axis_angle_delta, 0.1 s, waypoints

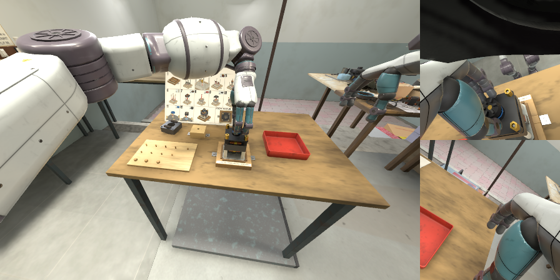R 727 -450 218, -1 0 -100, 100 -5 -1, 90, tips 22 3 153, 34 113 155, 9 113 154. L 696 -61 155, 0 2 -100, 98 18 1, 39, tips 22 -28 153, 34 -88 155, 9 -87 154. Base. Head 4 38. Camera 265 5 418, 79 6 -61, 7 -100 0

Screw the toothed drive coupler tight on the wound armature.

right position: -0.1 0.1 0.1; rotation: -0.23 -0.83 -0.51 0.9; gripper: 9.0; thumb: 0.0 0.0 0.0; index: 0.0 0.0 0.0; middle: 0.0 0.0 0.0
left position: -0.2 0.2 0.0; rotation: -0.02 0.00 1.00 40.9; gripper: 3.9; thumb: 0.0 0.0 0.0; index: 0.0 0.0 0.0; middle: 0.0 0.0 0.0
base: 0.0 0.0 0.0
head: -0.4 0.1
